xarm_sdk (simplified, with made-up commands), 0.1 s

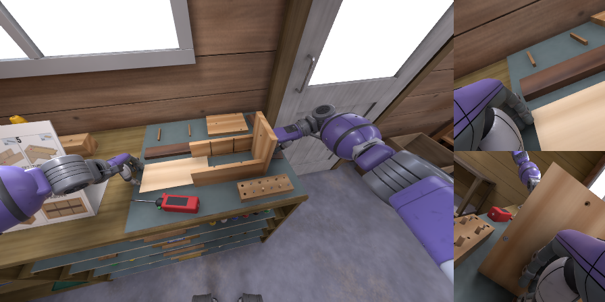R 539 -162 52, -8 41 -91, -17 89 42, 6, tips 15 36 125, 24 57 125, 7 57 125, -10 40 66. L 455 319 31, 6 -21 -98, -96 -28 0, 49, tips 14 -15 124, 21 -79 125, 4 -80 125, -12 -80 122. Base. Head 0 49. Camera 161 0 501, 66 0 -75, 0 -100 0
right.set_servo_cartesian([538.9, -162.0, 51.9, 155.1, 0.0, -169.3])
right.set_gripper_position(56)
right.move_thumb(14.8, 35.8, 124.7)
right.move_index(23.8, 57.3, 125.1)
right.move_middle(6.5, 56.9, 124.8)
right.move_ring(-10.3, 40.1, 66.0)
left.set_servo_cartesian([454.9, 318.8, 30.5, -180.0, -12.7, -74.0])
left.set_gripper_position(438)
left.move_thumb(14.0, -15.1, 124.3)
left.move_index(20.5, -79.5, 125.2)
left.move_middle(4.1, -79.7, 125.0)
left.move_ring(-12.4, -80.1, 121.7)
base.move(0.0, 0.0, 0.0)
head.move(0.0, 49.0)

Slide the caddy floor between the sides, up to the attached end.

right.set_servo_cartesian([538.9, -161.5, 52.0, 155.2, 0.1, -169.3])
right.set_gripper_position(59)
right.move_thumb(14.8, 35.9, 124.7)
right.move_index(24.0, 57.5, 125.0)
right.move_middle(6.8, 57.9, 125.3)
right.move_ring(-10.1, 40.1, 66.2)
left.set_servo_cartesian([456.9, 304.8, 30.5, -180.0, -12.8, -74.2])
left.set_gripper_position(443)
left.move_thumb(15.3, -14.6, 124.4)
left.move_index(20.9, -79.6, 125.3)
left.move_middle(4.1, -80.0, 125.1)
left.move_ring(-12.5, -79.7, 121.7)
base.move(0.0, -0.1, 0.0)
head.move(-0.1, 48.8)
